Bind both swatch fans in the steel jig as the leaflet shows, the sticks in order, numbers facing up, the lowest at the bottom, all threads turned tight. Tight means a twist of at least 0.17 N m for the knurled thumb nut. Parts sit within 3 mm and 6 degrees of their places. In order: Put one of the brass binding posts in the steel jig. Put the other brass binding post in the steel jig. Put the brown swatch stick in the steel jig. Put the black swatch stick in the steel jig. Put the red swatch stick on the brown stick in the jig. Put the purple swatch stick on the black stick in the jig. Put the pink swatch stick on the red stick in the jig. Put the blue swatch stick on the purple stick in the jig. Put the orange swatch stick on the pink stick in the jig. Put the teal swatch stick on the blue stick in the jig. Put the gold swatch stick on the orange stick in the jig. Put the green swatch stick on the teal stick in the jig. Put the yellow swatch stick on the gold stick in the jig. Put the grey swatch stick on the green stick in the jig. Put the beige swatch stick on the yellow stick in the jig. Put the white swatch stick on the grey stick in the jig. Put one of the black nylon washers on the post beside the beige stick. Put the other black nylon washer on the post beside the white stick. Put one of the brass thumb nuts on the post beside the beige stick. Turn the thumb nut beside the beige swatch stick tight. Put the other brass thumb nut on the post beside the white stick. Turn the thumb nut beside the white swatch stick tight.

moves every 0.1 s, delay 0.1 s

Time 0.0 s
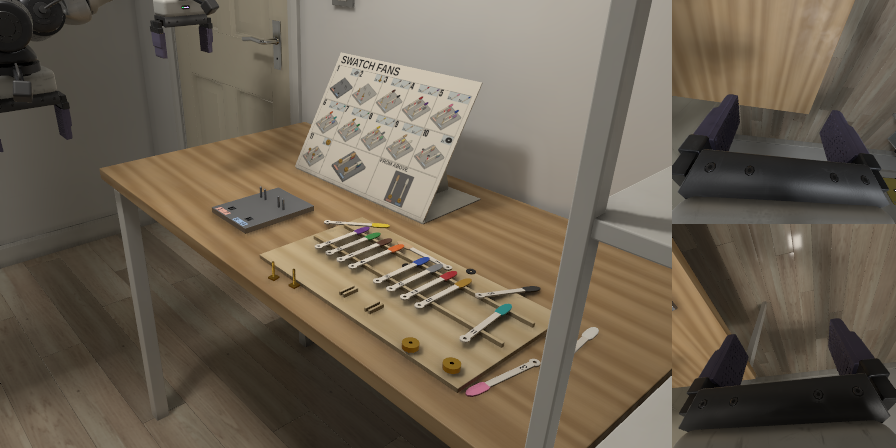C527 R377582482500600500423500436094e300540455 L418564580500600500423500436094e400519660

hold
B501500502
B504500507
B508500514
B513500521
B517500528
B522500534
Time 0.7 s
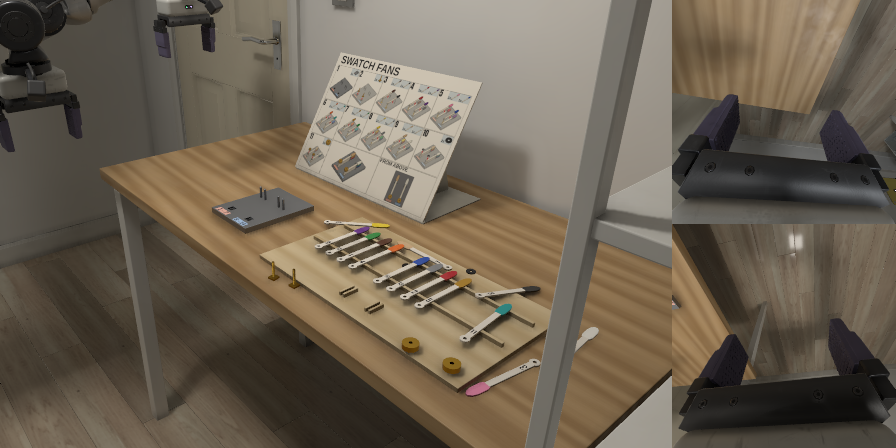C527 R384582484500600500426500433094e310540453 L420564583500600500426500433094e398519663

B527499541
B531497547
B536496553
B540495558
B545492564
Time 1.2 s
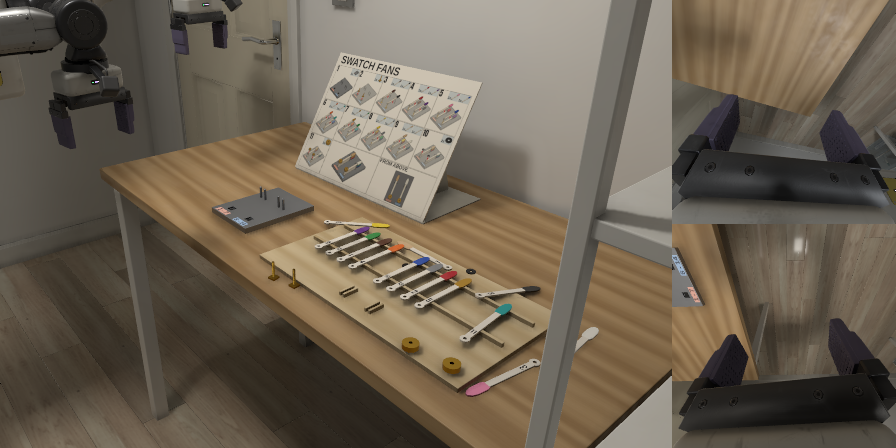C527 R407582490500600500438500421094e342540447 L426564594500600500438500421094e391519669

B549488568
B553485573
B556481576
B558477579
B561472582
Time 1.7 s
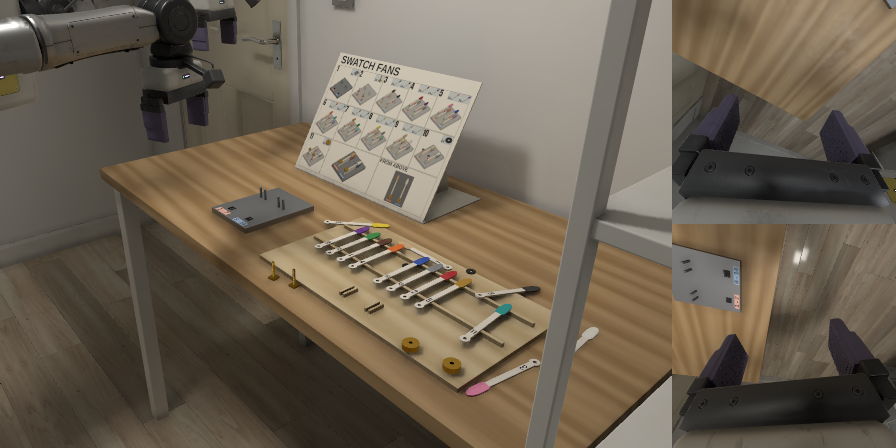C527 R439582501500600500461500408094e389540441 L430564606501600500461500408094e376519668

B561467584
B560462586
B558458586
B556454587
B553451586
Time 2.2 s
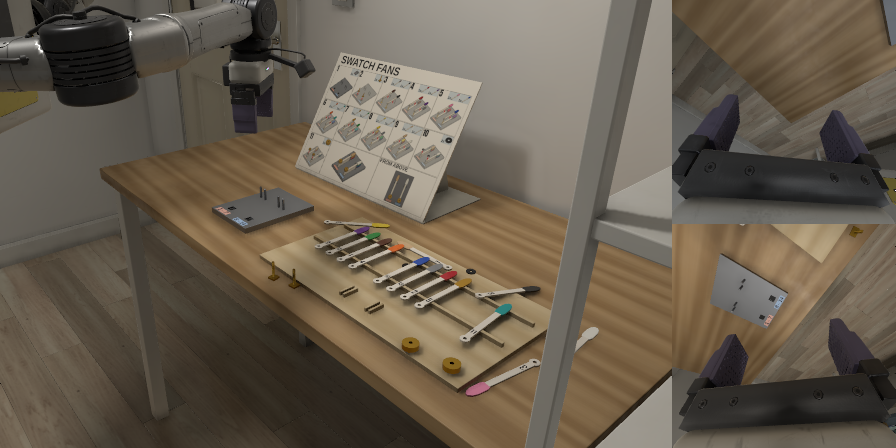C527 R468582514500600500492500400094e438540440 L427564611501600500492500400094e355519652

B550448586
B545447584
B539446582
B534446580
B529447577
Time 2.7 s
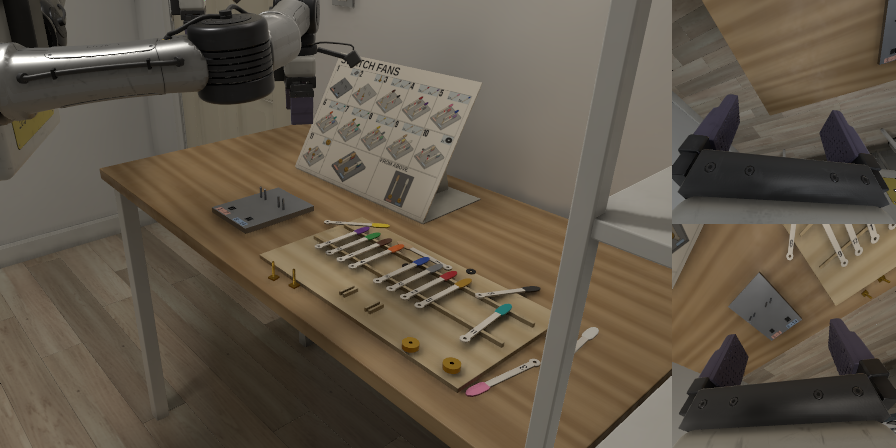C527 R484581526500600500523500403094e477540446 L415564606501600500523500403094e333519623

B524450573
B520453568
B516455564
B511459559
B509464555
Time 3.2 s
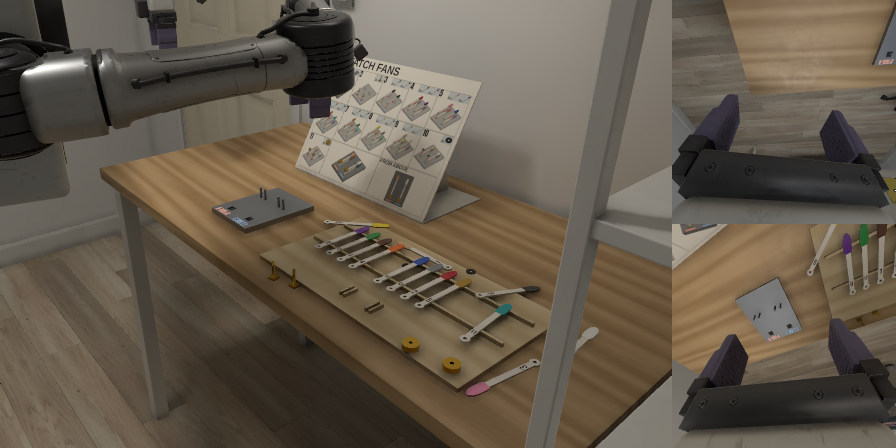C527 R486581535500600500547500412094e498540455 L399564595501600500547500412094e315519591

B507469549
B504473542
B502477535
B502482529
B501486522
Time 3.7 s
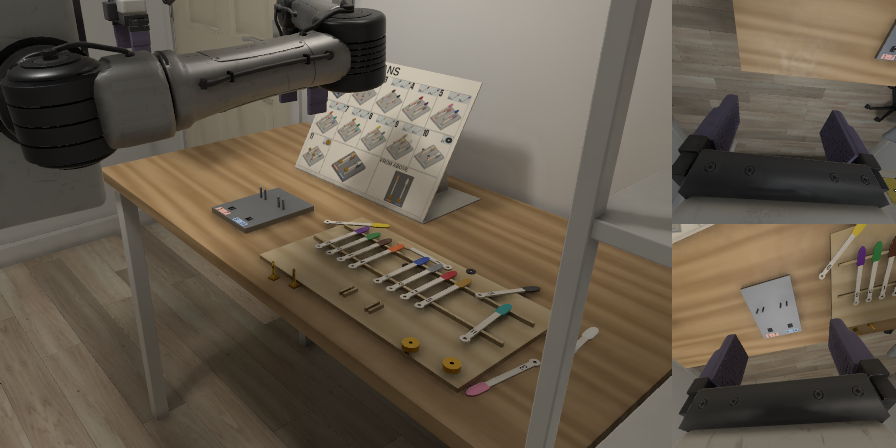C527 R482582539500600500560500420094e506540462 L386564585500600500560500420094e305519570

B500491515
B500495508
hold
hold
hold
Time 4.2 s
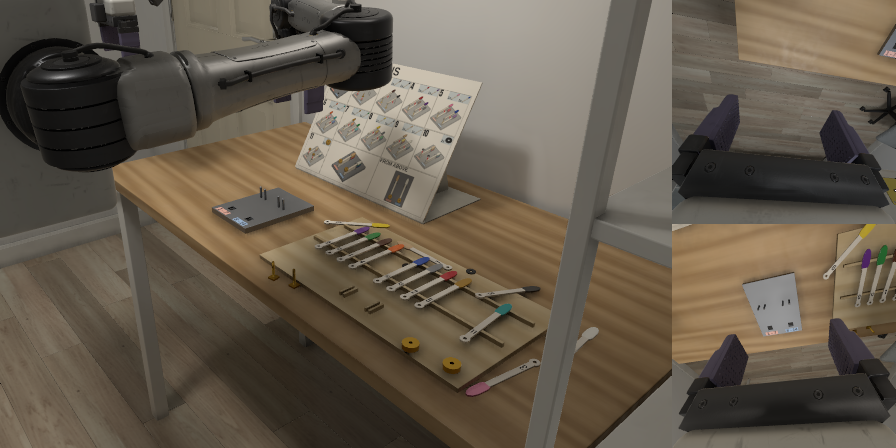C527 R481582541500600500563500423094e507540464 L383564582500600500563500423094e303519565

hold
R499504494500500500460
R499510486500499500460
R498521473500497500460
R497530461500496500500
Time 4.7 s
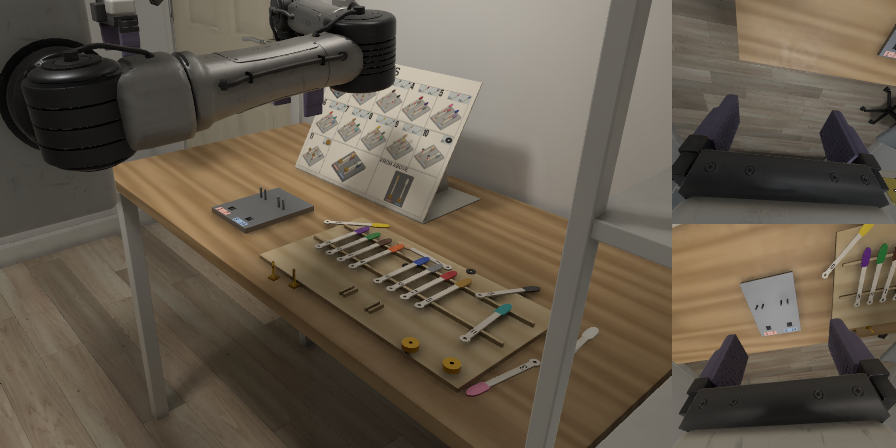C527 R480584537500600500564500423094e511542459 L383564582500600500563500423094e303519565

R495537447500496500460
R494541438500495500460
R494543431499494500460
R493543429499494501460
R493543429499494501461
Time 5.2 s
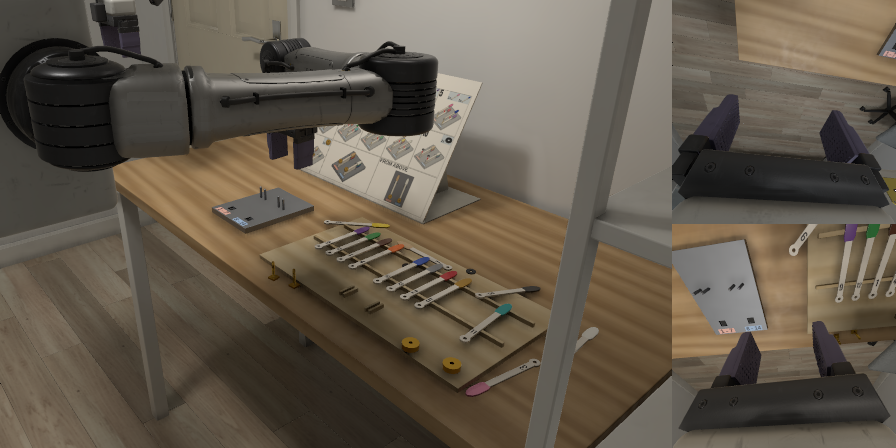C527 R478605506501600500571500430052e523554434 L383564582500600500563500423094e303519565

R494541432499494500500
R494536441500495500500
R495531454500497500500
R497524469499498500500
R499517481499498500500
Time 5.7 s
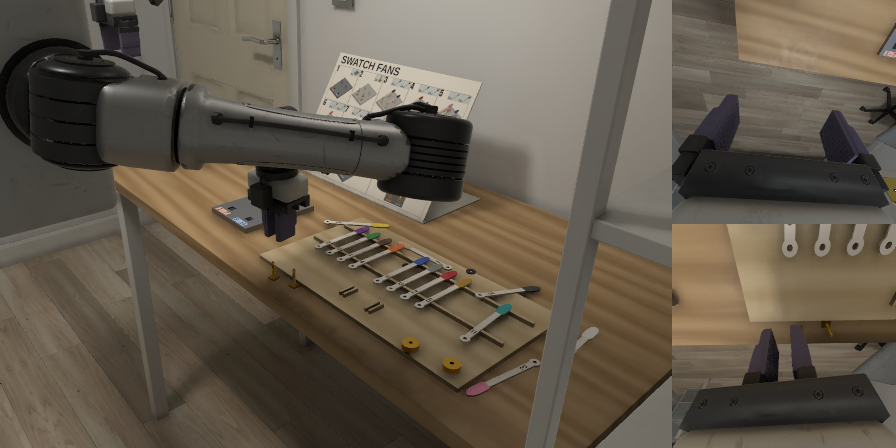C527 R476624476500600500577500436017e526564412 L383564582500600500563500423094e303519565

R500509492
R500503497
hold
hold
R500503500500498501500
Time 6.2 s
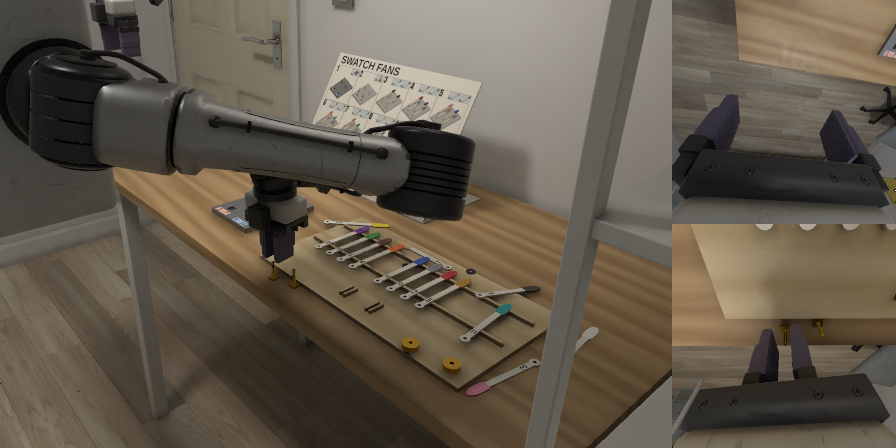C527 R476627472500600500578500437017e526565410 L383564582500600500563500423094e303519565

R499507500500497501500
R499512500500498500500
R500514500
R500513500
R500509500500500500483
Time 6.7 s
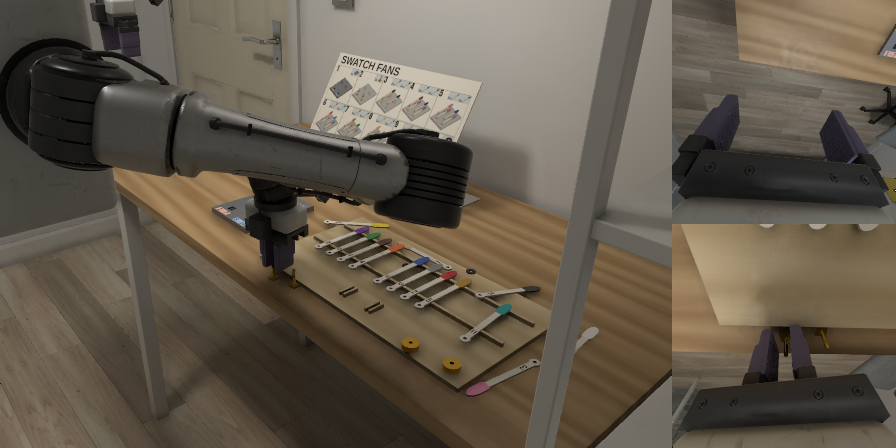C527 R476633472500600500579500439017e525568410 L383564582500600500563500423094e303519565

R500504500
hold
R500500500
hold
hold
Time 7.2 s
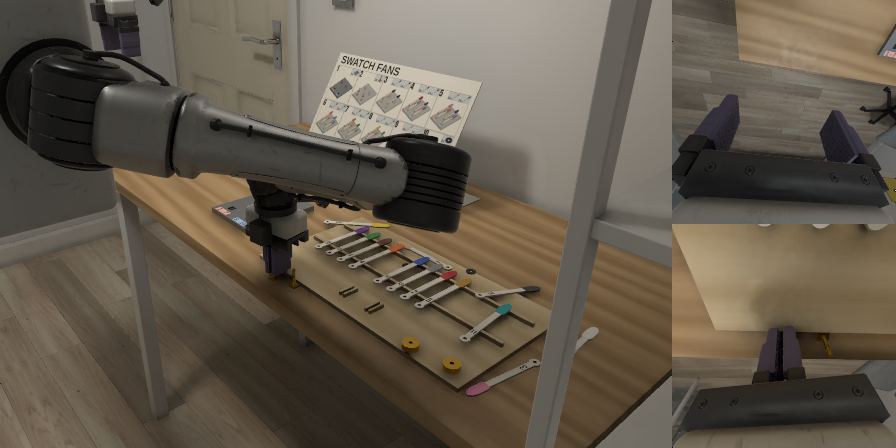C527 R476634472500600500579500439003e525569410 L383564582500600500563500423094e303519565

R500499500
R500494500
R500486501
R498476506e504483507
R495471513500501500500
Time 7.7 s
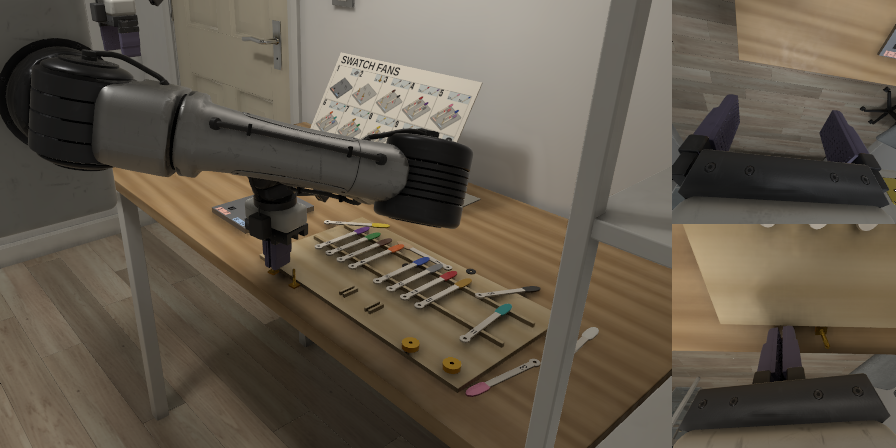C527 R475629473500600500579500439003e526566411 L383564582500600500563500423094e303519565

R490476525500502500500
R485486537500504500500
R480494550500505500500
R476498560500506500500
R473499566501506500500
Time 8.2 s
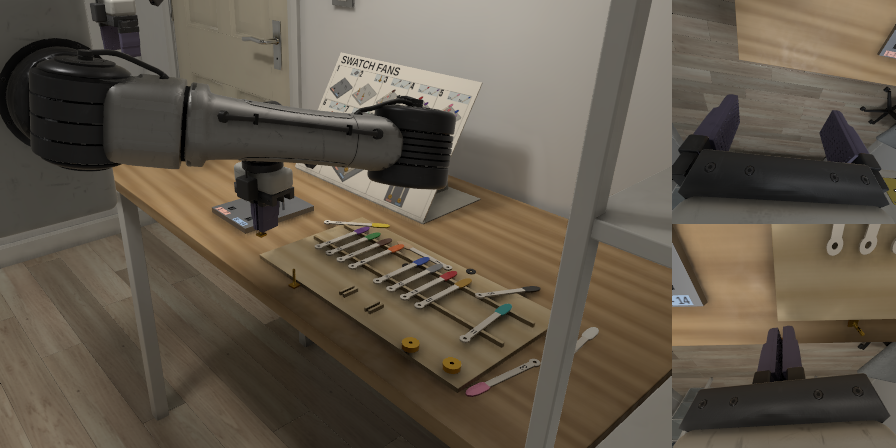C527 R468621491500600499575500434003e524563428 L383564582500600500563500423094e303519565

R473500567501506500500
R473500565501506500500
R474502563501506500500
R478507555501505500500
R483512544501504500500
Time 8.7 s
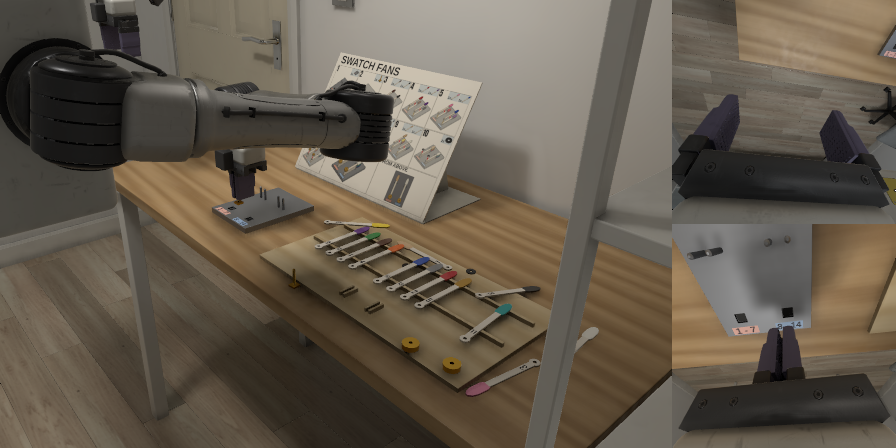C527 R452622527500600500567500426003e504567465 L383564582500600500563500423094e303519565

R489515529501503500500
R494514517
R498509508
hold
hold
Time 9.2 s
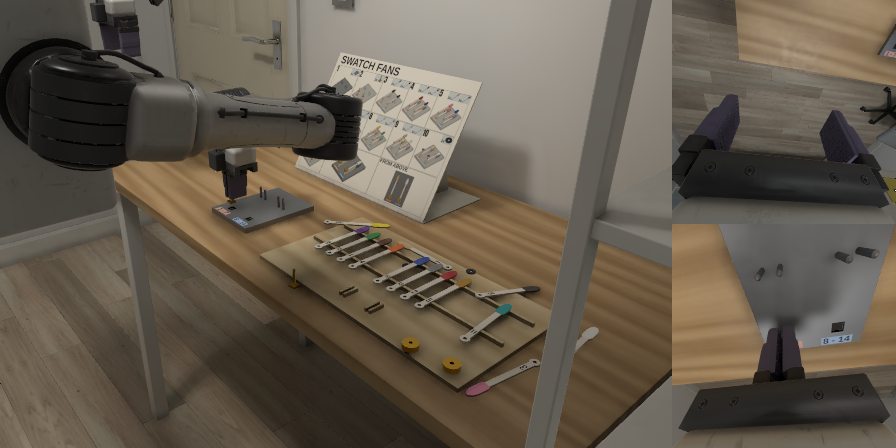C527 R448628536500600500565501424003e496570471 L383564582500600500563500423094e303519565

hold
R500503499
R500505499499500500500
R500507500
R500506500
R500506500
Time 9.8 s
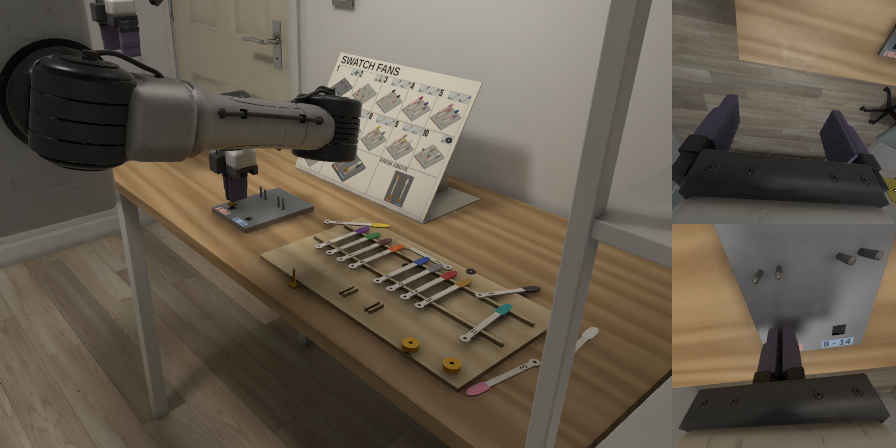C527 R448629536500600500565500424003e496571471 L383564582500600500563500423094e303519565

R500506500
R500505500
R500503500
hold
hold
R500502500500500500511
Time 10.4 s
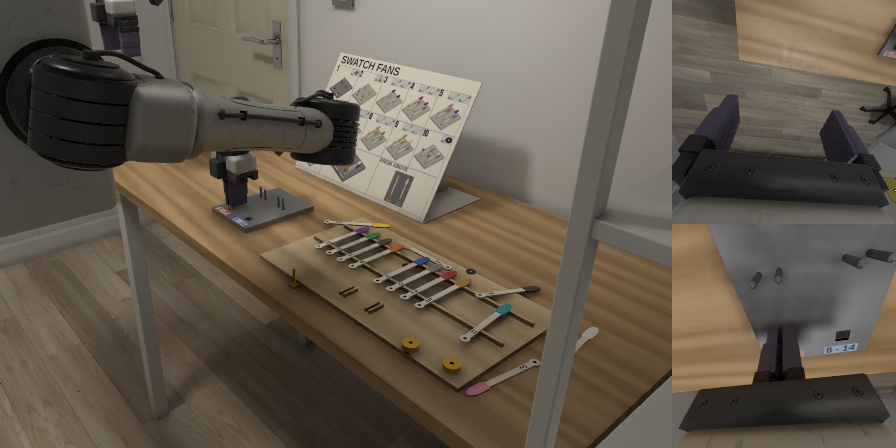C527 R448632536500600499565500424003e496572471 L383564582500600500563500423094e303519565

hold
hold
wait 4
R500500500
R500496500
R500490500
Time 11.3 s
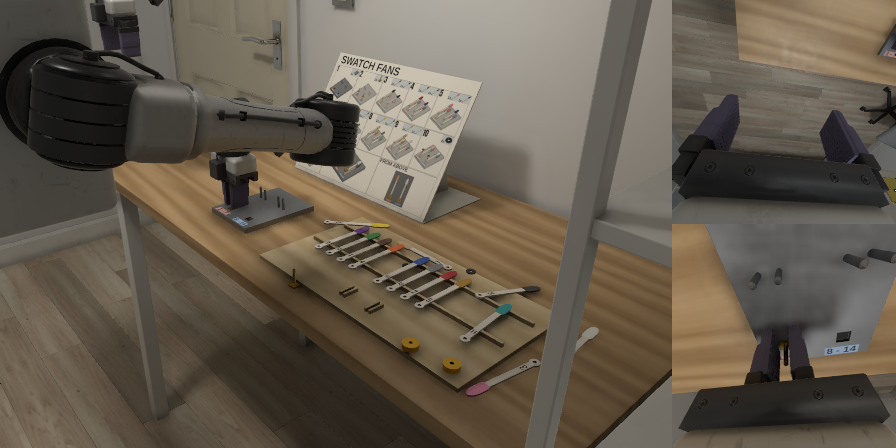C527 R448632536500600499565500424014e496572471 L383564582500600500563500423094e303519565

R500484500
R500479500
R502481497
R504489493
R508497484500500500503
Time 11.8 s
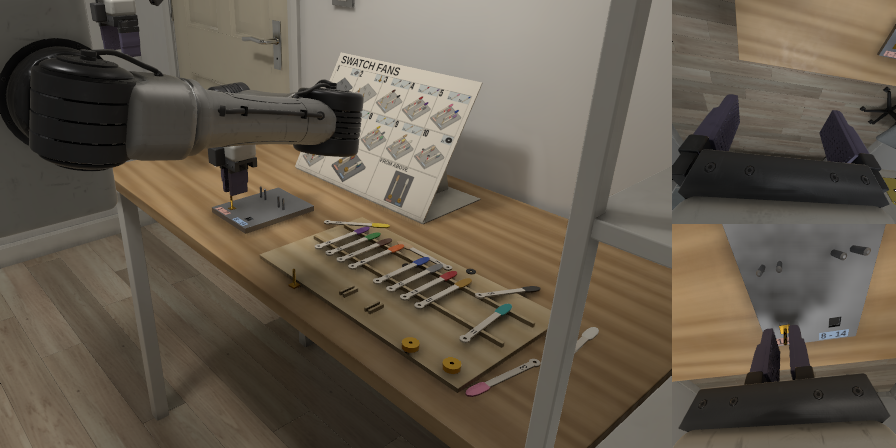C527 R448624535500600500565500424014e498568470 L383564582500600500563500423094e303519565

R513500473500499500500
R520500460500498500500
R526500450500498500500
R529501443500498500500
R530501440499497500500
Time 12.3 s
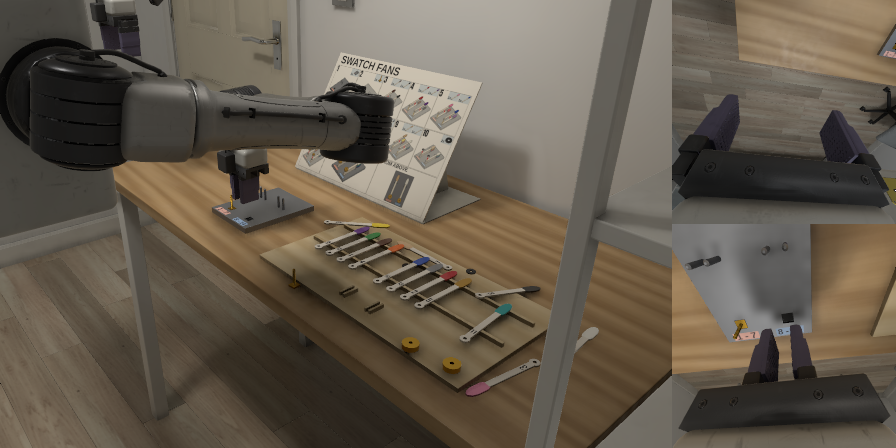C527 R458623516500600500567500426017e513567452 L383564582500600500563500423094e303519565

R531500438499497500500
R531500439499497500500
R530501439499497500500
R530501440499497500500
R527502446
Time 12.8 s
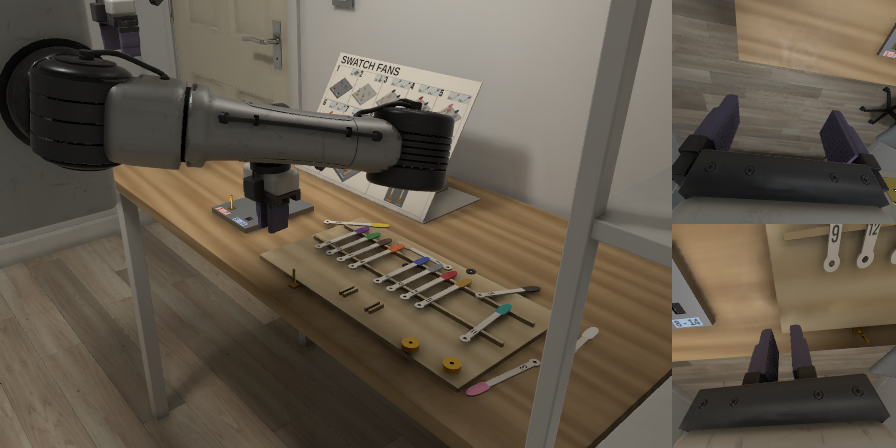C527 R475623485500600500571500430017e526563418 L383564582500600500563500423094e303519565

R523505455500498500500
R516509467
R510511479
R506510489
R502505495
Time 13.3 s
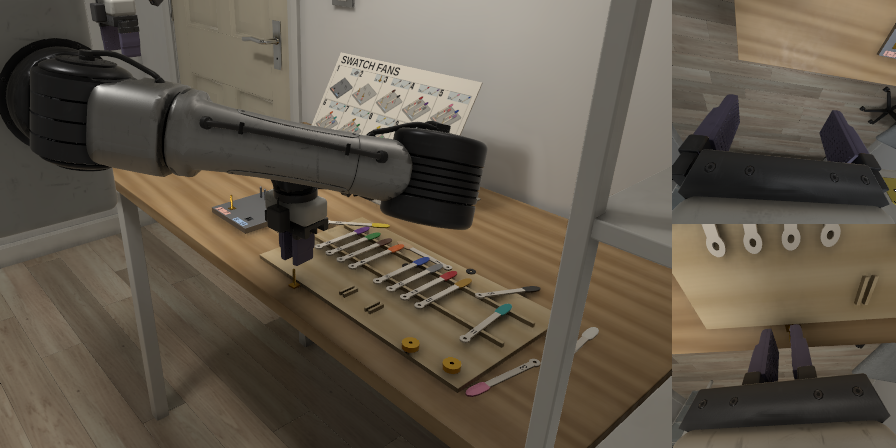C527 R485627466500600500573500431017e526563398 L383564582500600500563500423094e303519565

hold
R500500500
hold
R500501501500499500500
R500504501500498500500
R500509501500498500500
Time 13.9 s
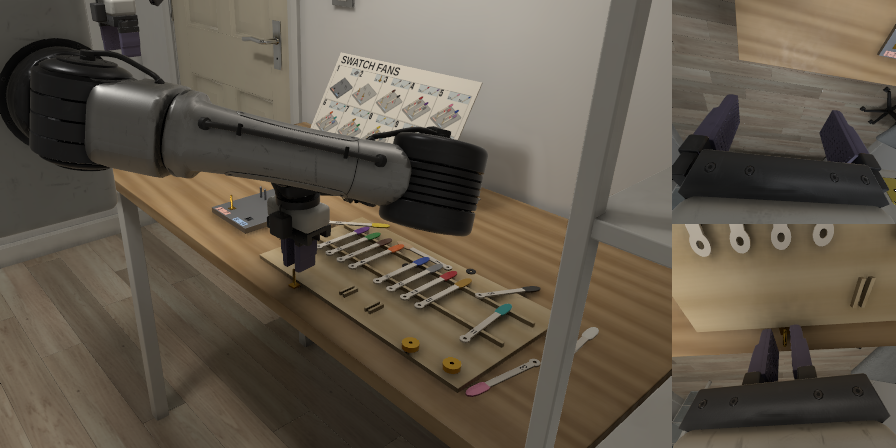C527 R485629466500600500574500432017e526564398 L383564582500600500563500423094e303519565

R500514501
R500514501e499505504
R500510500
R500506500500500500483
hold
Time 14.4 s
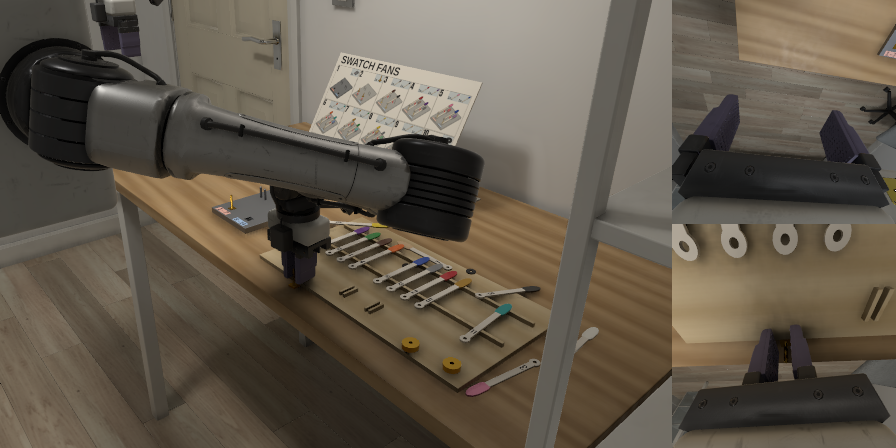C527 R485634466500600500574500433017e526566399 L383564582500600500563500423094e303519565

hold
hold
hold
hold
hold
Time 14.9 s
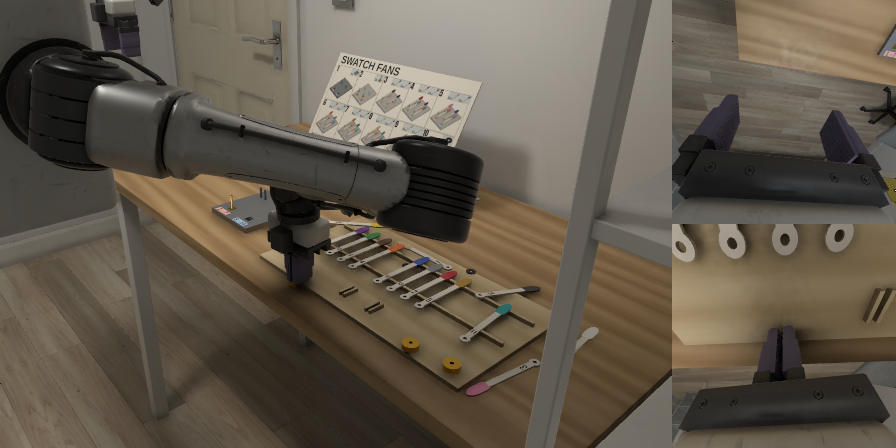C527 R485634466500600500574500433003e526566399 L383564582500600500563500423094e303519565

hold
R500496500
R500490500
R499481503
R497472507
R493472517500501500500
R489481528500502500500
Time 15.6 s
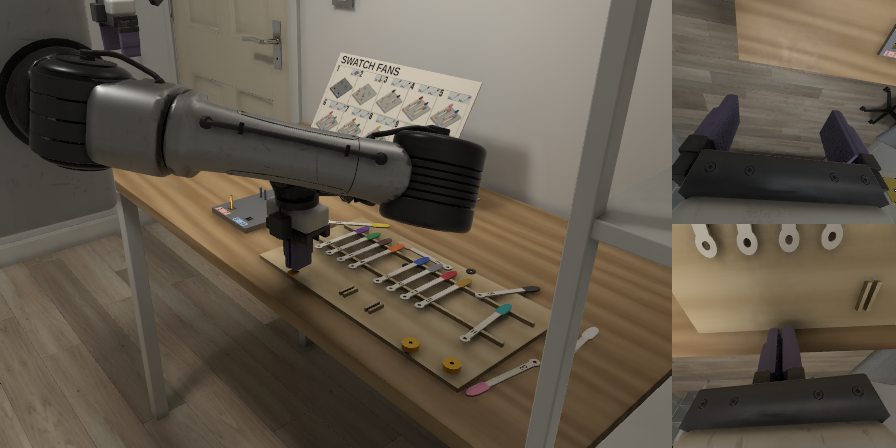C527 R484625468500600500574500433003e527562402 L383564582500600500563500423094e303519565

R483490540500503500500
R478496550500503500500e496502559
R475499557500504500500
R475500560500504500500
R474500559500504500500
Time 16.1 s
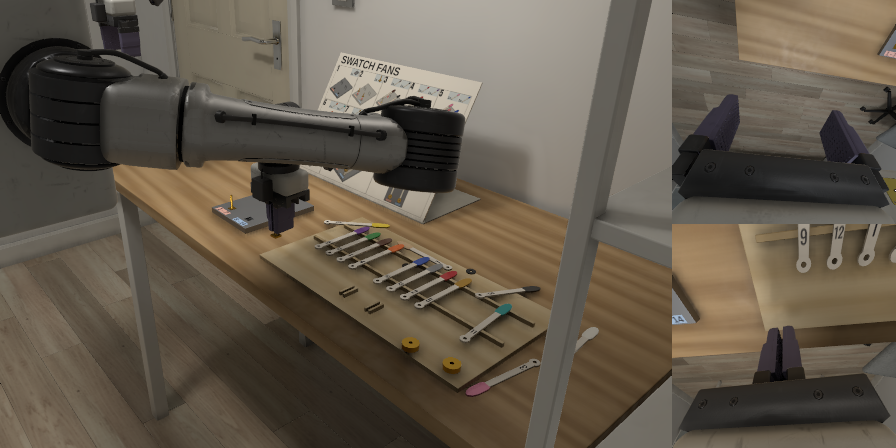C527 R473621492500600499570499428003e522563433 L383564582500600500563500423094e303519565

R474500558501504500500
R477504553501504500500
R481511545501503500500
R486516533501502500500
R491516520
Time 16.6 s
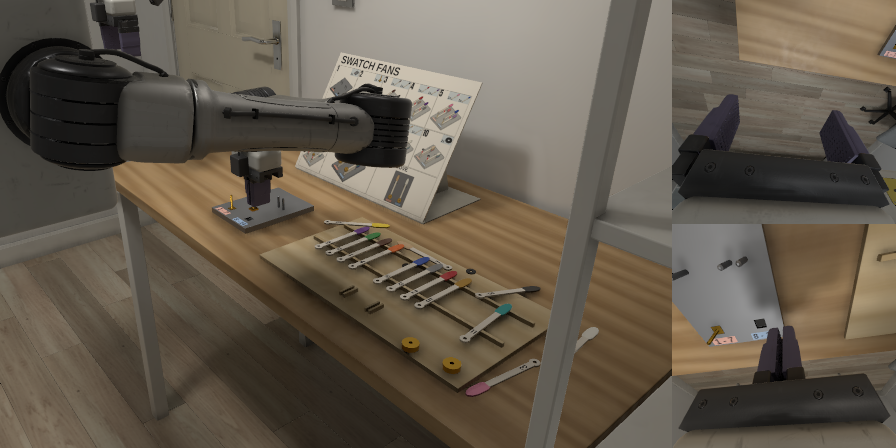C527 R461624519500600499565500424003e510567457 L383564582500600500563500423094e303519565

R496512510
R499506504
R501501501500501500500
hold
R500500500500500500500
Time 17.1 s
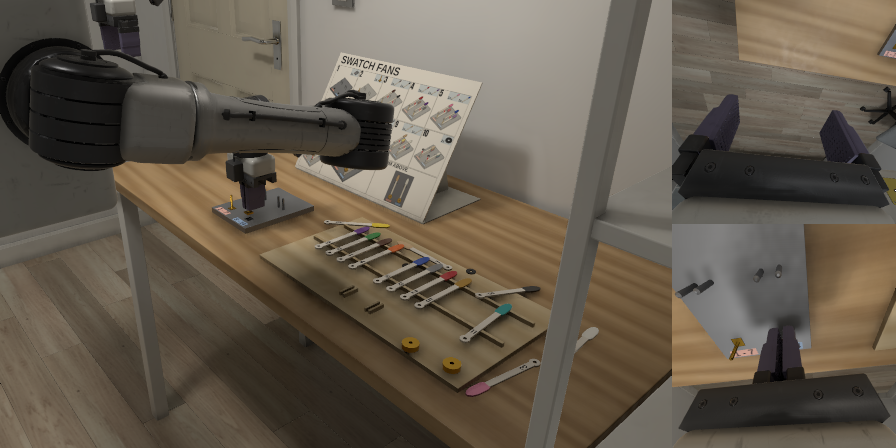C527 R459628523500600500564500423003e507569459 L383564582500600500563500423094e303519565

R500501500
R500503500500499500500
R500505500
R499506500
R500506500
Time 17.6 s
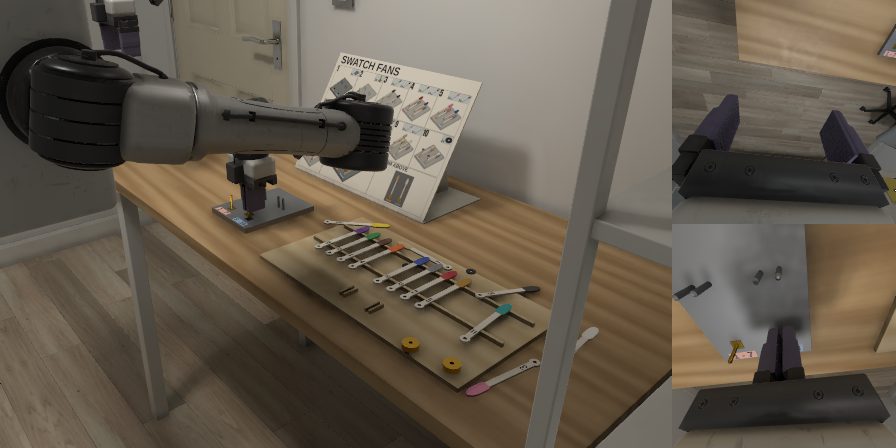C527 R459630523500600500565500424003e507570459 L383564582500600500563500423094e303519565

R500506500
R500505500
R500504500
hold
hold
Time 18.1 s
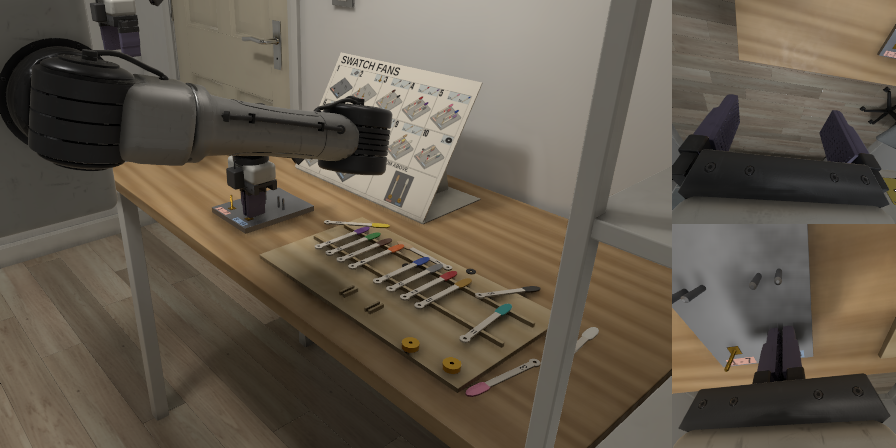C527 R459632523500600500565500424003e507571459 L383564582500600500563500423094e303519565

hold
R500500500500500500511
hold
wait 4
R500497500
R500491500
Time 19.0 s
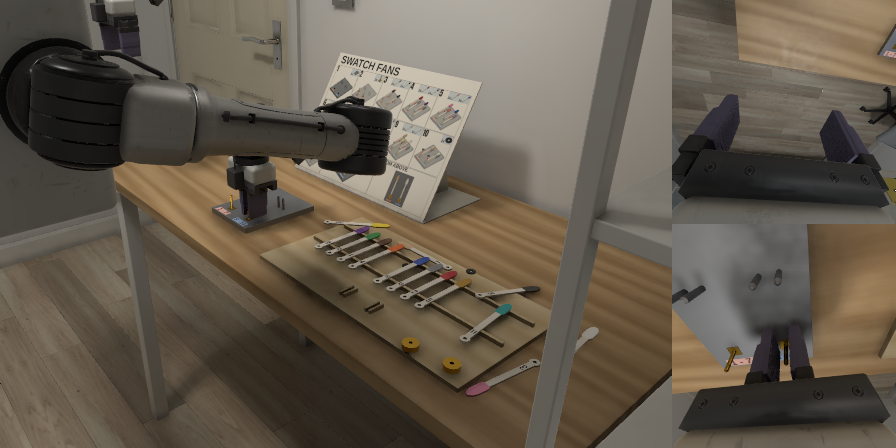C527 R459632523500600500565500424014e507571459 L383564582500600500563500423094e303519565

R500484500
R500479500
R502481498
R507489495
R515497489500500500505
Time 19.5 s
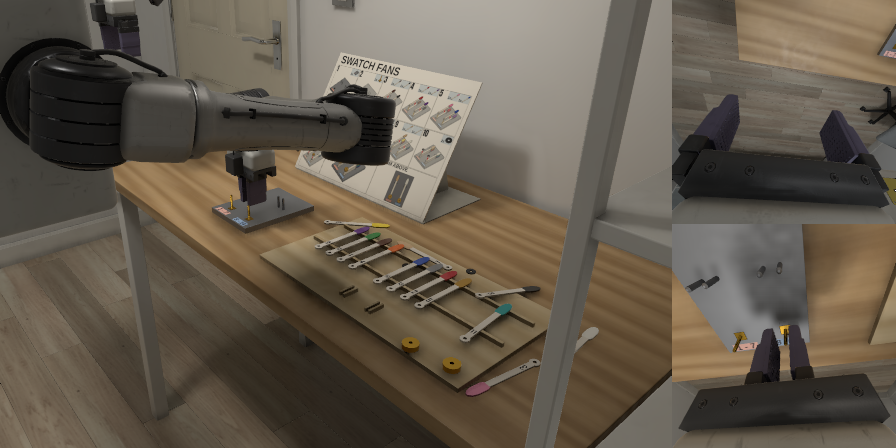C527 R459624523500600500565500424014e509567458 L383564582500600500563500423094e303519565

R524500481
R534500473
R544500466
R550500461
R552500459
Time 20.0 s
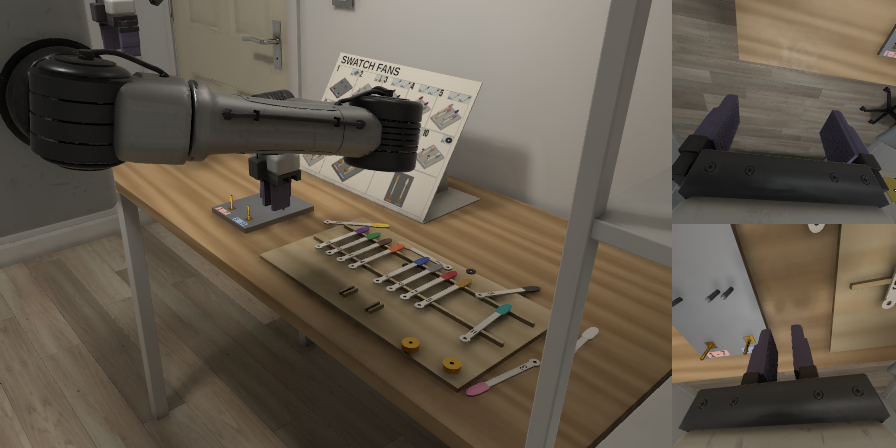C527 R476623510500600500565500424019e520564438 L383564582500600500563500423094e303519565

R552500459
R551501460
R546504464
R538508470
R528512478
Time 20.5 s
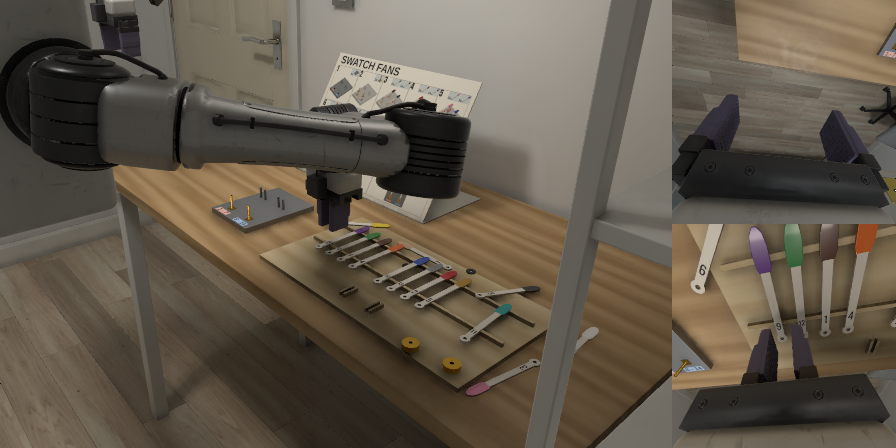C527 R503624490500600500565500424019e526562412 L383564582500600500563500423094e303519565

R518513486
R510510493
R504505498
hold
R500500500
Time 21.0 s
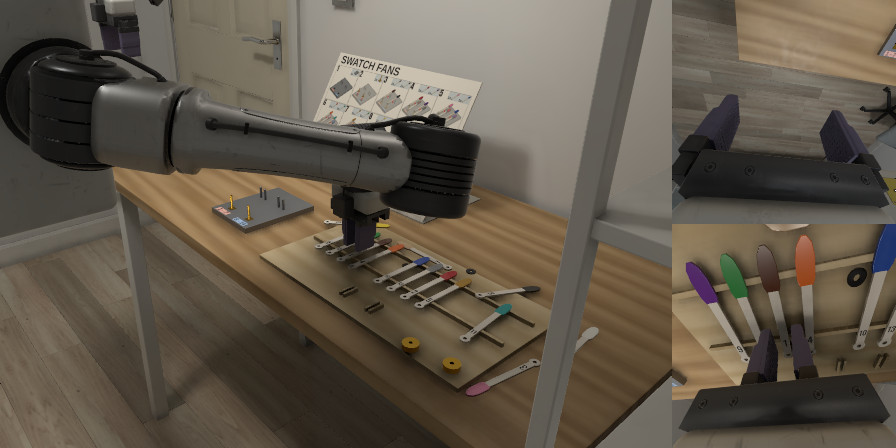C527 R510629485500600500565500424019e526563407 L383564582500600500563500423094e303519565

hold
R500501500
R499503501
R499506501499500500500
R499509501
R500509500
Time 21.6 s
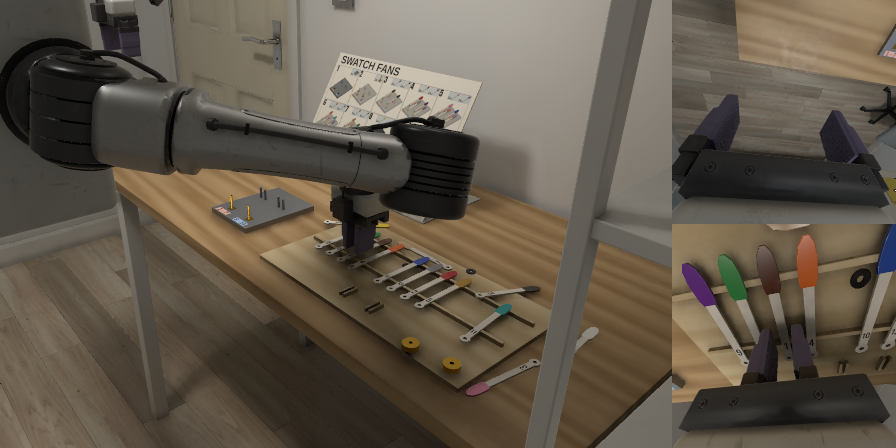C527 R510631486500600499565499424019e526564409 L383564582500600500563500423094e303519565

R500506500
R500503500500500500481
hold
hold
hold
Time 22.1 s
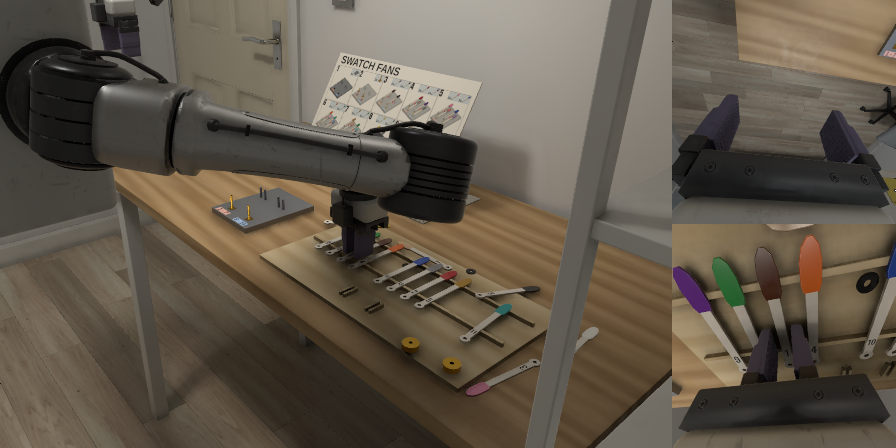C527 R510633486500600499565499424017e526565409 L383564582500600500563500423094e303519565

hold
hold
hold
hold
R500497500
R500491500
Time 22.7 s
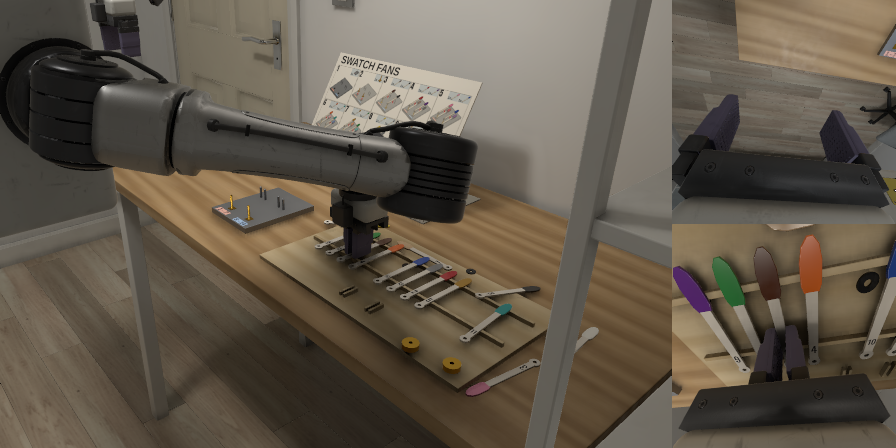C527 R510633486500600499565499424009e526565409 L383564582500600500563500423094e303519565

R498482502e502489501
R494474505e502486505
R488475513e501489514
R479485522e500494523
R469494532
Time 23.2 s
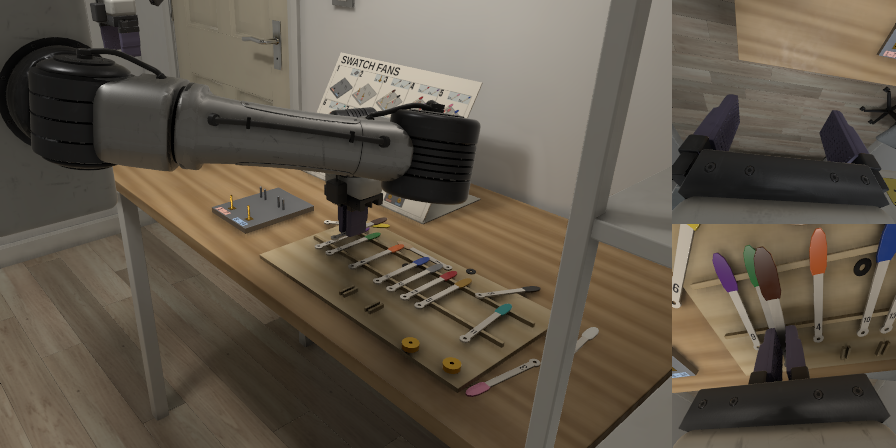C527 R505622491500600499565499424009e527560414 L383564582500600500563500423094e303519565

R461498540500501500500
R456499546
R454500547
R452500548501500500500
R452500548
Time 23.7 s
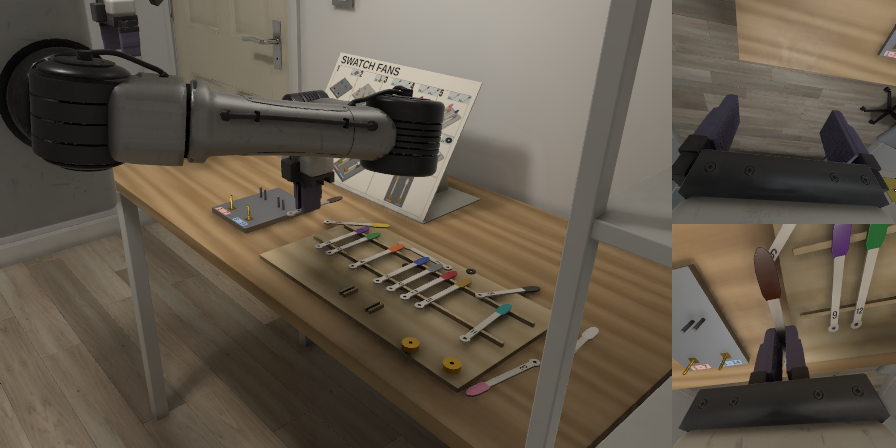C527 R481622513500600499564499423009e519563442 L383564582500600500563500423094e303519565

R453500548
R455500547
R459500542
R465500535
R475500526
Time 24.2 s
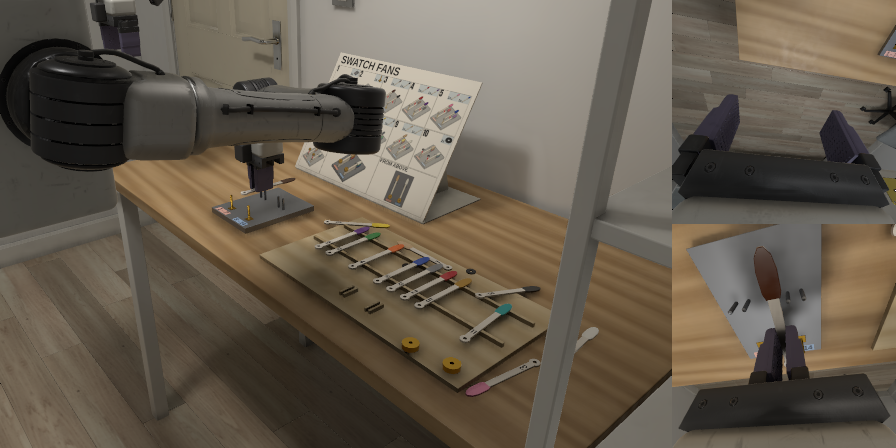C527 R458622536500600499564499423009e502565468 L383564582500600500563500423094e303519565

R484500517
R492500508
R497500503
hold
hold
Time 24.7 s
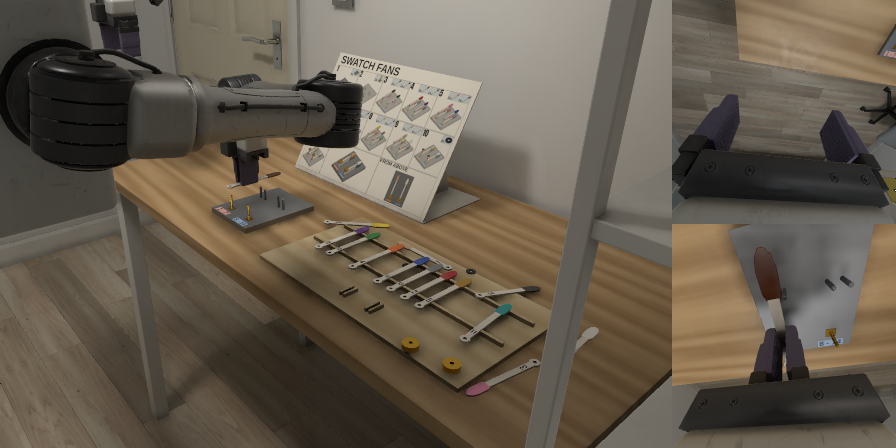C527 R453622541500600500564500423009e497565472 L383564582500600500563500423094e303519565

hold
R501504500
R501508500
R500509500
R500508500
R500507500
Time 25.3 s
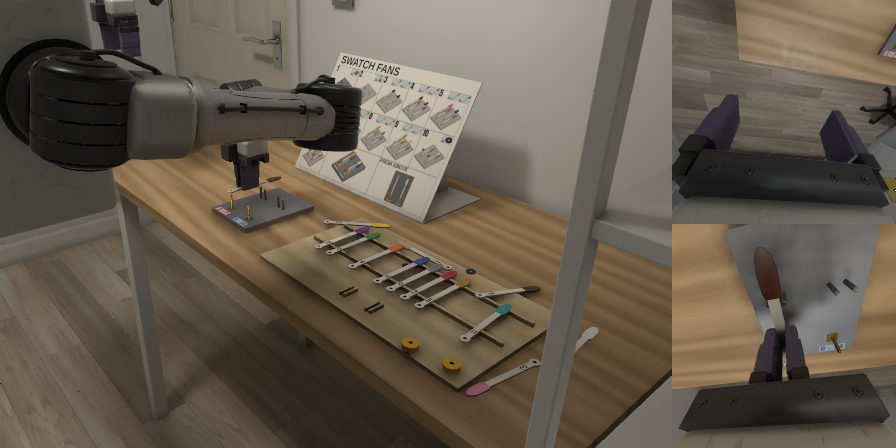C527 R453625541500600500564500423009e496567472 L383564582500600500563500423094e303519565

R500507500
R500511500
R500515500
R500516500
R500515500
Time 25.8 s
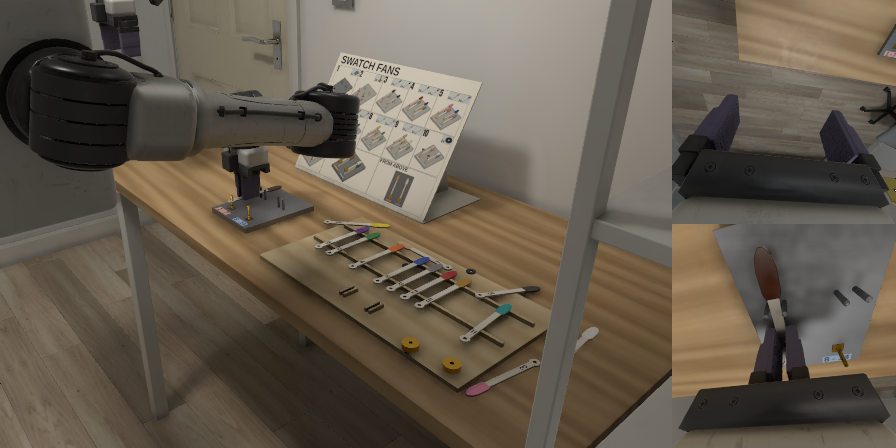C527 R454631541500600500564500423009e495571472 L383564582500600500563500423094e303519565

R500509500
hold
hold
R500501500500500500510
R500501500500500500509
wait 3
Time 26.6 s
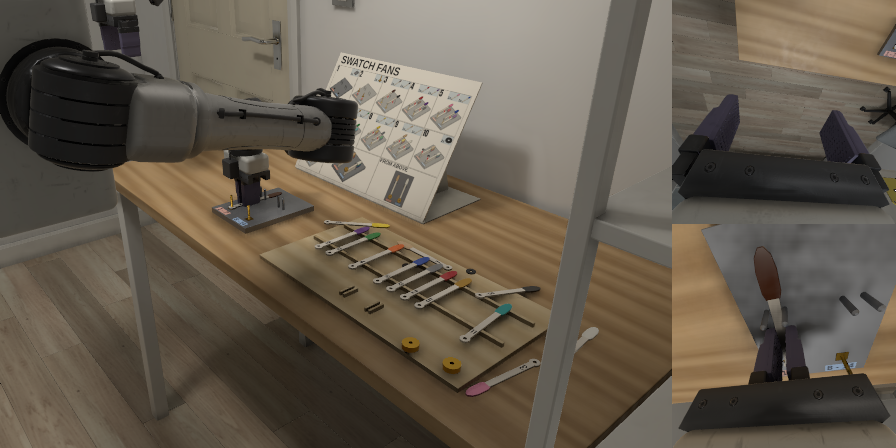C527 R454634541500600500564500423015e495572472 L383564582500600500563500423094e303519565

R500501500
R500498500
R500492500
R500483500
R500475500
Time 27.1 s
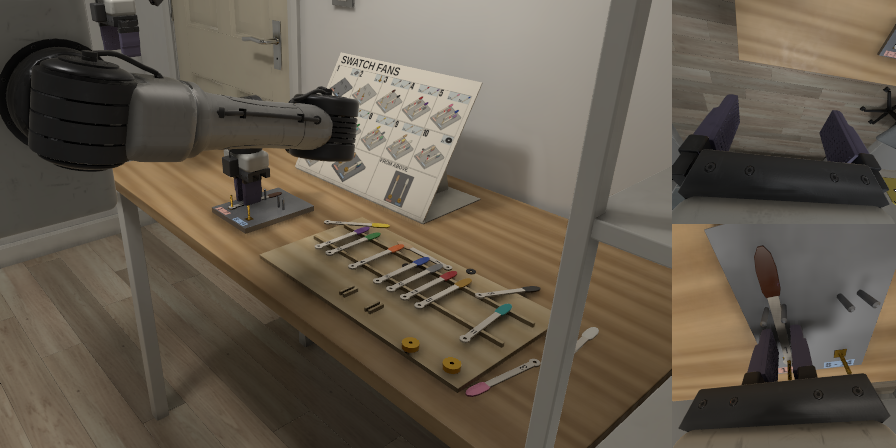C527 R454630540500600500564500423018e496570472 L383564582500600500563500423094e303519565

R502476499
R507485495
R515494488500501500500
R525498480499502501500
R536500471499503501500
